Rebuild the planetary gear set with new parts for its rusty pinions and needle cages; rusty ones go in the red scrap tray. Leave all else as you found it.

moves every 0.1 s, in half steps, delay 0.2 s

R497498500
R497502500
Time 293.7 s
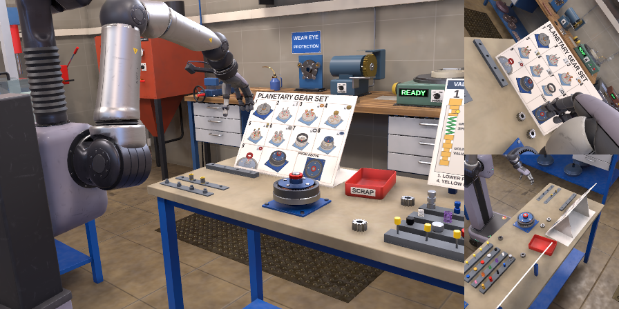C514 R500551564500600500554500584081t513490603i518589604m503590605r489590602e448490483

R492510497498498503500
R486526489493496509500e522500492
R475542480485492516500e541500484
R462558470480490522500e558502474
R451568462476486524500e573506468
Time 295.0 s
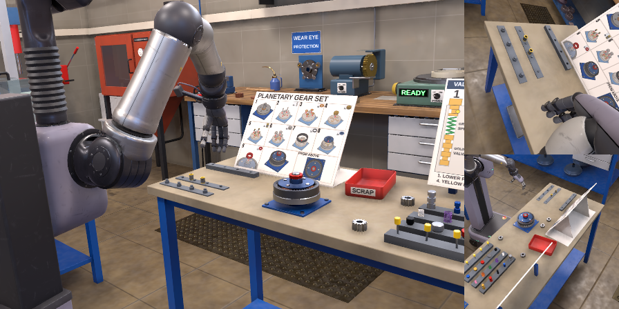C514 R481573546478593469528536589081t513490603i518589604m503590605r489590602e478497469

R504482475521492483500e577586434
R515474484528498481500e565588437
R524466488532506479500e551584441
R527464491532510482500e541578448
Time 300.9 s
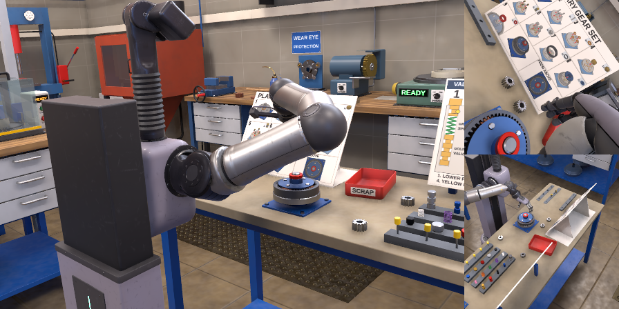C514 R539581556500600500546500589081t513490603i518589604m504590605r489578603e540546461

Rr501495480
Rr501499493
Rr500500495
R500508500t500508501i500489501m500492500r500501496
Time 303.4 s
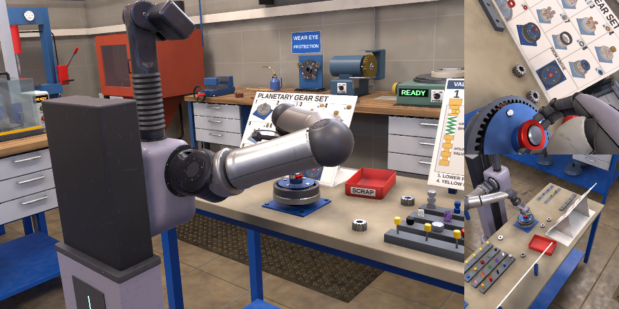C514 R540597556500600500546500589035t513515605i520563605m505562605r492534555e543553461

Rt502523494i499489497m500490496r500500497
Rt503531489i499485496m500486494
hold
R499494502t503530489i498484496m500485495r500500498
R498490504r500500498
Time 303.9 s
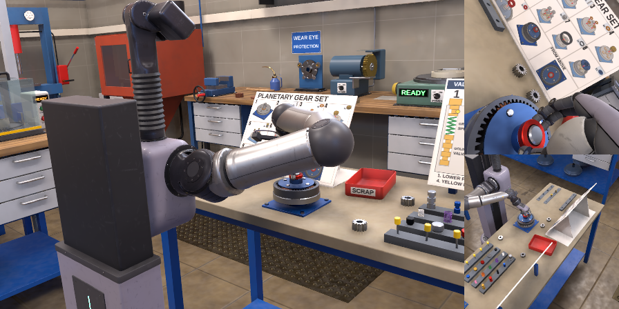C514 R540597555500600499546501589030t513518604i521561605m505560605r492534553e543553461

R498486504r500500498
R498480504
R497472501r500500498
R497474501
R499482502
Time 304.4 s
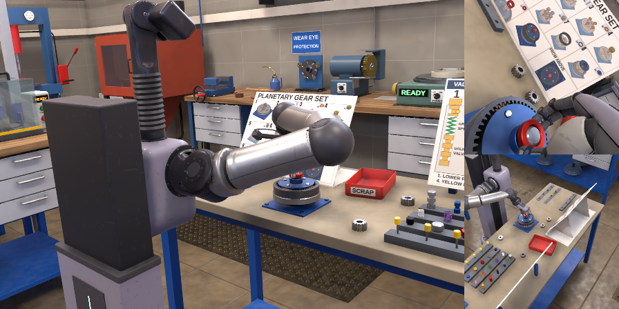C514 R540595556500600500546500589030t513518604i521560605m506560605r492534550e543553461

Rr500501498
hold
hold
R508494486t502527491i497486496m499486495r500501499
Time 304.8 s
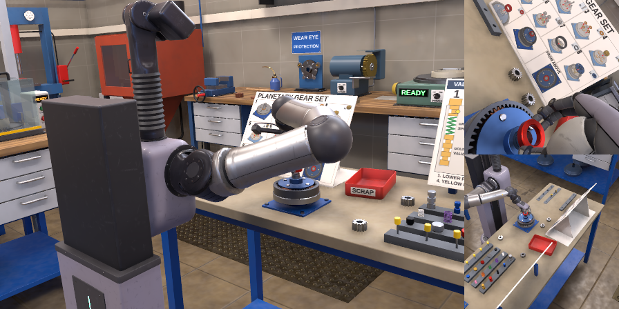C514 R540592556500600500546500589030t513518604i521561605m506560605r492534548e543552461

R519488469t502523493i498488497m499488496
R538488441t502520495i498489498m499490497
R554494416t501518495i499490498m500491497r500501500
R566500399t501517496i499491498m500492498
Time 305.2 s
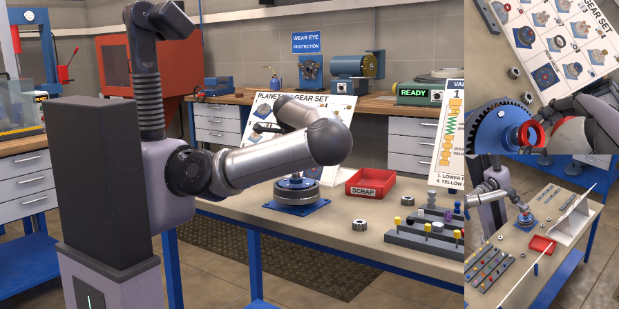C514 R541591554500600500546500589030t513518604i520561605m505560605r492536547e542554459

R569508394t501516496e468630437
R561534408t501515497i498492498m501493498e459612449
R549564426t501514497e455598457
R529590454e455578465
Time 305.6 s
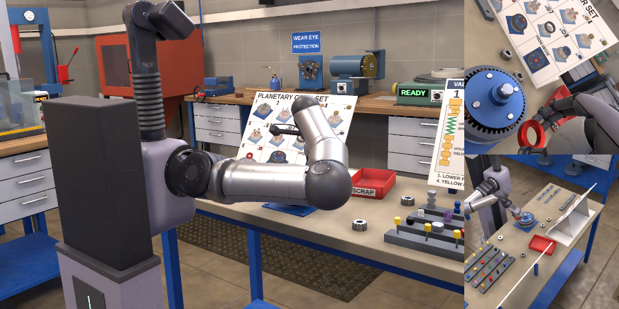C514 R551590538500600500546500589031t513517604i521561605m505560605r492536547e539573447

R511600479i499493499m500494498
R501594494t501514497
R498582499
R499560502
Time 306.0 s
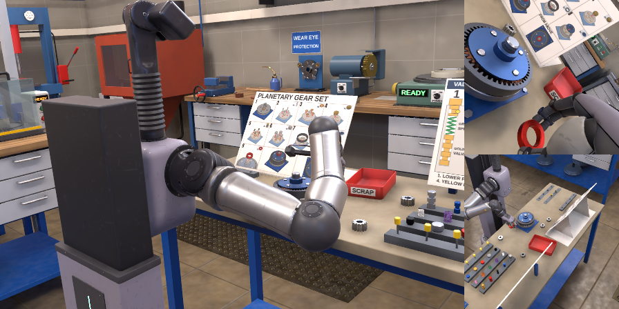C514 R558604529500600500546500589031t513517604i520561605m505560605r492536547e532588441

R499542502
R499522502
hold
hold
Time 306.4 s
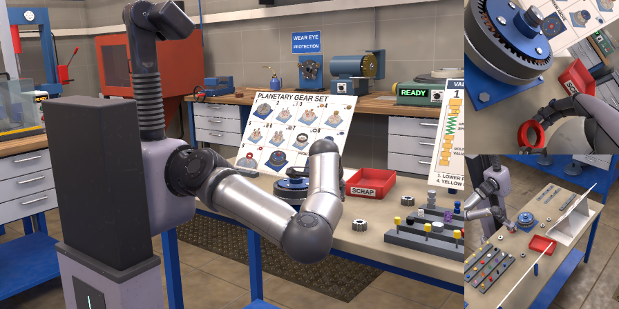C514 R558615528500600500546500589031t513517604i520561606m505560605r492536547e528591439

hold
Rt500507499i500496499m500497499
Rt500501500i500500501m500499500
Rt500499500i500502500m500501500
R499500502t500498500i500503500m500503500
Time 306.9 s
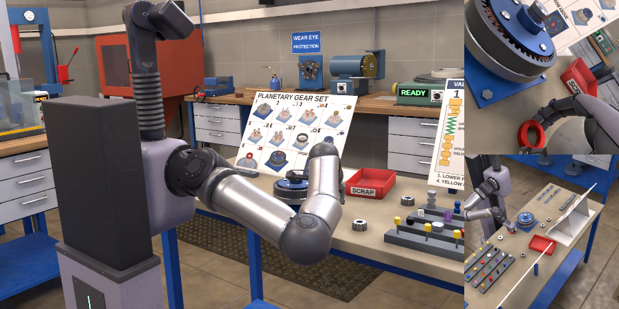C514 R558616528500600500546500589032t513517604i520561606m505560605r492536547e528592438

Rt500497500i500505500m500504500
Rt500493500i500509500m500509500r500499502
Rt500494500i500509500m500509500r500499504
Rt500496500i500508500m500508500r500499504
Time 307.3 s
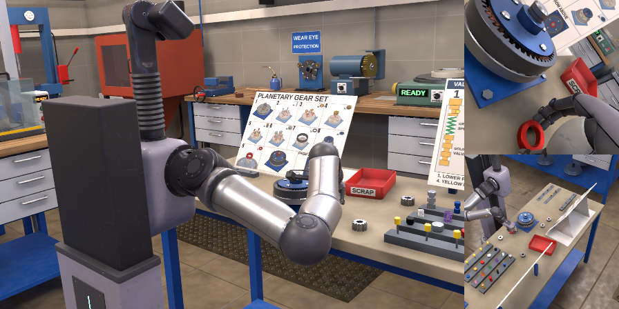C514 R558616528500600500546500589037t513514605i520563606m505563605r492536547e528592438

Rt500499500i500505499m500505500r500499505
Rr500499504
Ri500498500m500502500r500499504
R499498502i500497500
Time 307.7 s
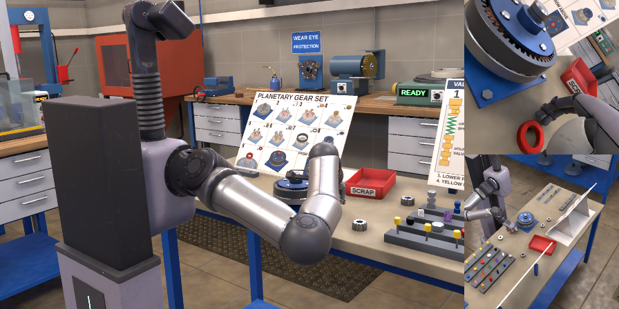C514 R558617528500600500546500589051t513508605i520573605m505572605r492535552e528592438

R499488502m500501500
R499470502i500498500m500499500
R499446502m500497500
R499422502
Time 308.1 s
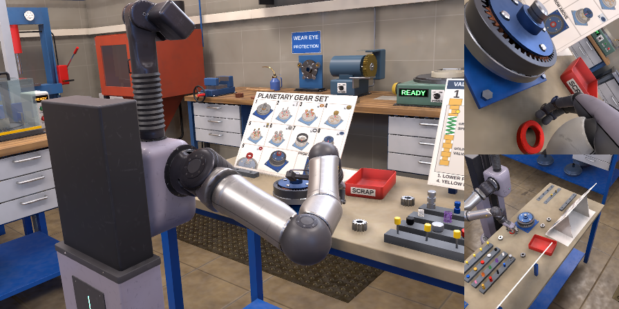C514 R558616528500600500546500589051t513508605i520571605m505573605r492534555e528591438

R498404504
R497396505
R485402519
R470418543
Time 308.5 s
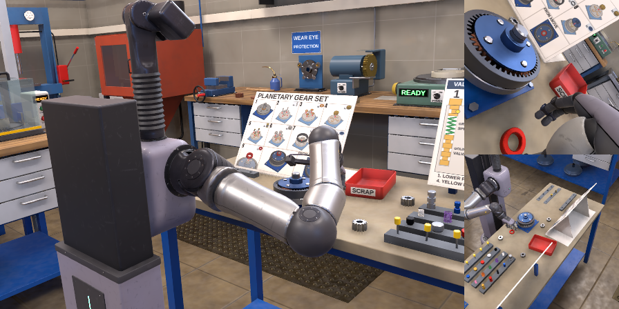C514 R558605528500600500546500589049t513508605i520570605m505570605r492534555e531588440

R452442572
R439468592
R433488600
R431498599
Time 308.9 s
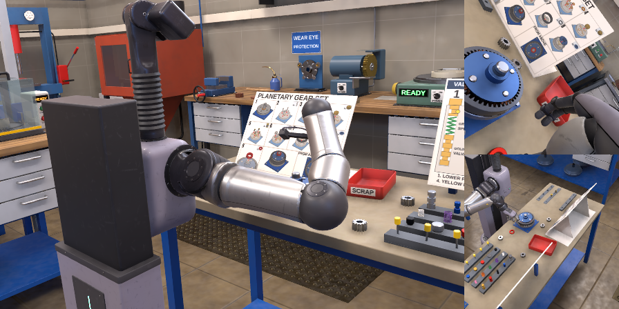C514 R554590534500600499546500589049t513508605i520570605m505570605r492534555e538576445

R440504586
R456508565
R472510539
R487506520
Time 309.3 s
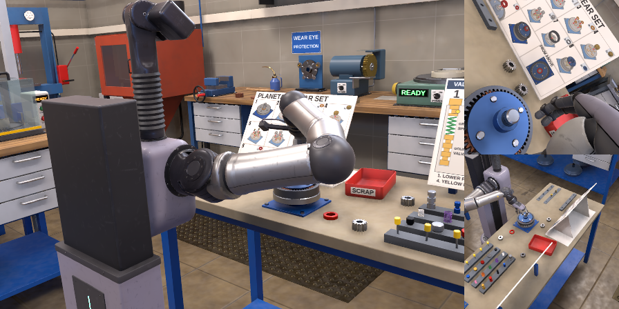C514 R543589551500600499546501589049t513508605i520570605m505570605r492534555e543558457

R493502508
hold
hold
R497510501
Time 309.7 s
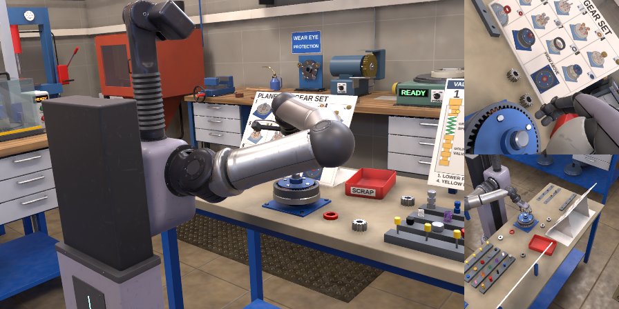C514 R540590556500600499546501589049t513508605i520570605m505570605r492534555e544554461

R497524501
R497534501
R499538502
R499536502
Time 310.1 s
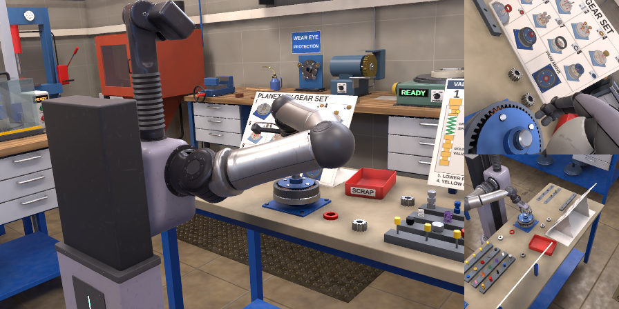C514 R539592556500600499546501589049t513508605i520570605m505570605r492534555e544554461

R499532502
R497522501
hold
hold
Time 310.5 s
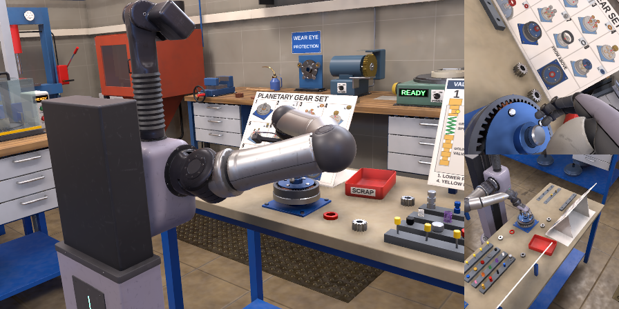C514 R540599556500600499546500589049t513508605i520570605m505570605r492534555e545556461

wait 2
Rt500504500i500495500m500495500
hold
Rt500504500i500495500m500495500
Rt500504500i500495500m500495500
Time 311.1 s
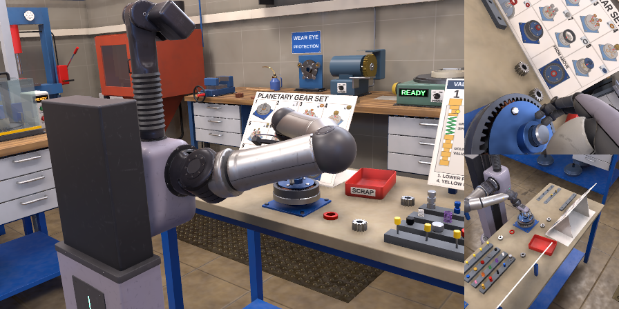C514 R539599556500600500546500589047t513509605i520569605m505569605r492534555e545557461

Rt500504500i500495500m500495500
Rt500504500i500495500m500495500
Rt500504500i500495500m500495500
Rt500505500i499500500m500499500
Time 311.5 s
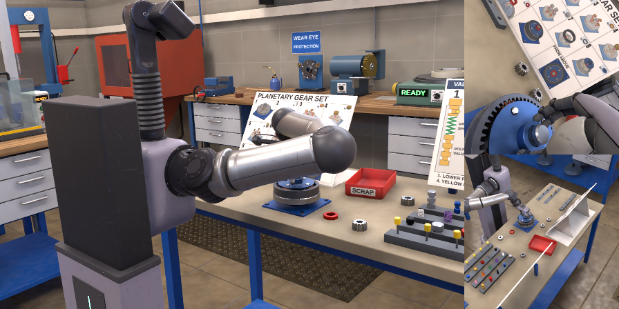C514 R539599556500600500546500589035t513514605i520562605m505562605r492534555e545557461

Rt500504499i499498499m500498499
Rt500512498i499494499m500495498r500500498
Rt501519495i499490498m500490497
Rt502521494i499489497m500489496r500500497
R499492502t502522494i499488497m500489496
R499480502r500500498
R499468502r500500498
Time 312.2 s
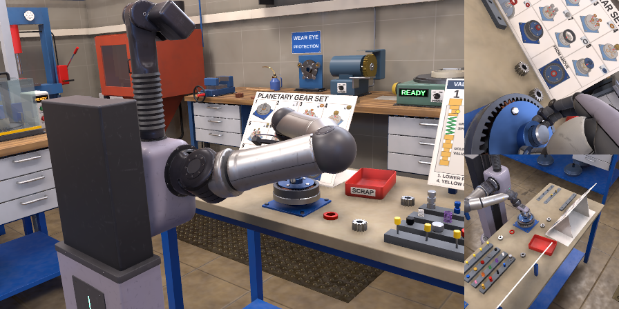C514 R539599556500600499546500589029t513518604i520559605m505560605r492534553e545557461

R497460501r500500498
R497458501
R497456501r500500498
R496456503
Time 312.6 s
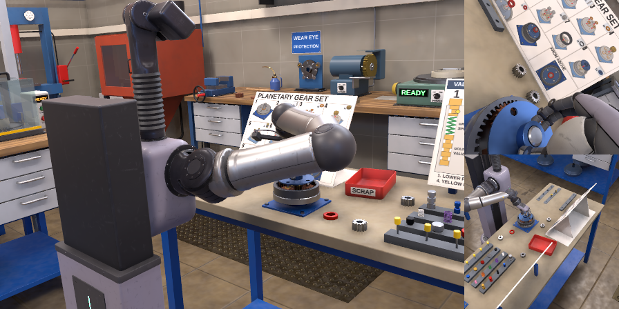C514 R540596556500600499546501589029t513518605i520559605m505559605r492534551e544556461

R489452508
R470458522m499489497r500501498
R442470544
R418484563
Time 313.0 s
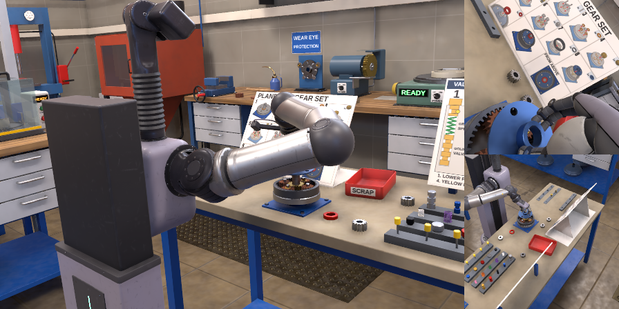C514 R539589556500600500546500589029t513518605i520559605m505559605r492534549e544553462

R403496575e491424597
R397510578r500501499e487430609
R397526578e480440617
R408546569
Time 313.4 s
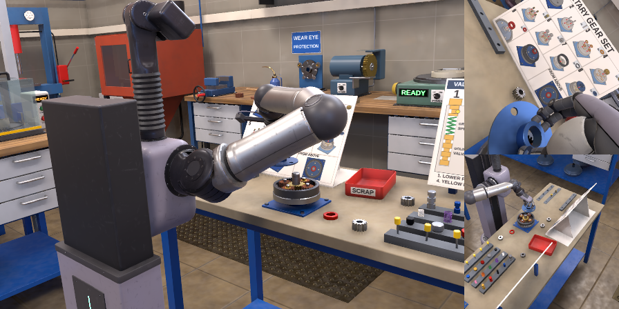C514 R528585565500600499546501589028t513518605i520558605m504559605r492535547e542541473

R427570556
R451586537
R472598519e505516566
R488594505
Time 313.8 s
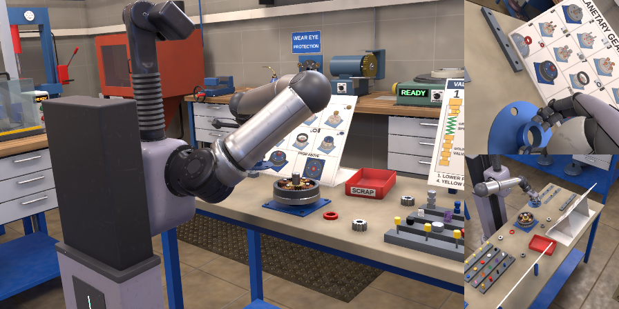C514 R512592577500600499546501589028t513518605i520558605m504559605r492536546e539532492

R496584500
R498564499
R498546499
R498526499
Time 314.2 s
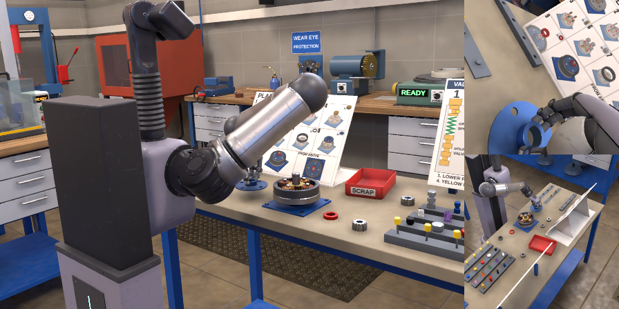C514 R509608579500600499546501589028t513518605i520558605m504559605r492536546e540535502

R498512499
hold
hold
hold
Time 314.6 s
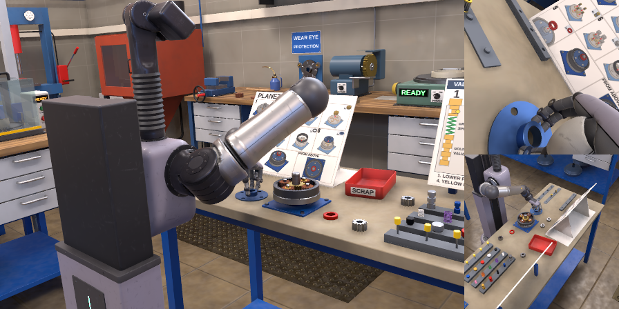C514 R509615579500600499546501589028t513518605i520558605m504559605r492536546e541538505

R499500502t501511498i499495499m500495499
Rt500499500i500499500m500499500
Rt500499500i500502500m500501500
Rt500498500i500503500m500503500
Rt500497500i500504500m500504500
Rt500493500i500508500m500508500r500499502
Ri500508500m500508500r500498505
R498498499m501506500r500498505
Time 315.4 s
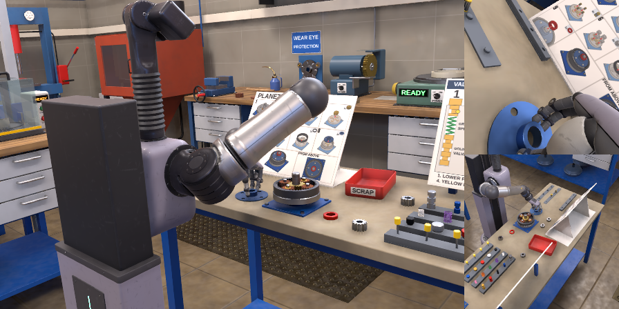C514 R509615579500600500546500589035t513514605i520561605m504562606r492536546e541538505

Rr500499505
Rr500500504
Rr500500503
R499498502r500500502
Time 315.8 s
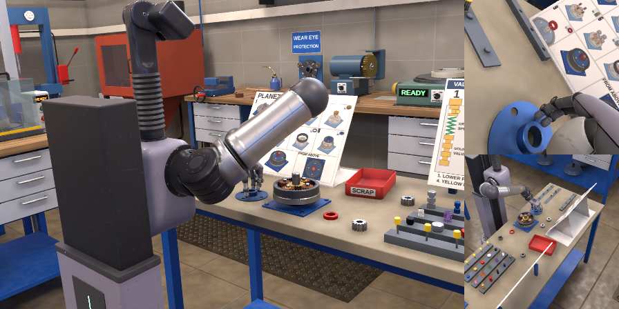C514 R509615579500600499546500589048t513508605i520569605m505569606r492534552e541538505

R499488502t500501500
R497472501r500500501
R497460501
R497456501
